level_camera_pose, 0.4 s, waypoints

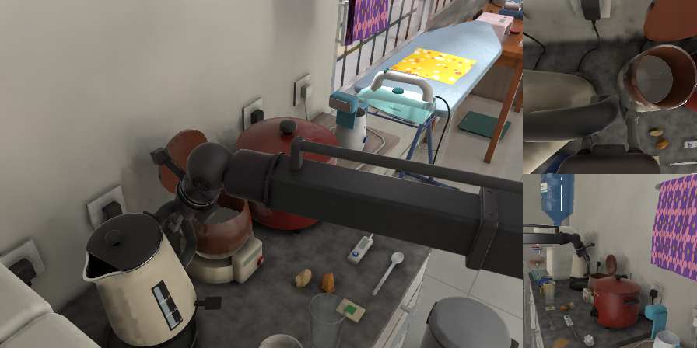R -147 555 618, -37 86 36, 61 -7 79, 26. Camera 779, 0 59 81, 100 0 0
R463639404463586536561493579026

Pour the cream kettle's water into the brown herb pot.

R463626404464588532561496579000
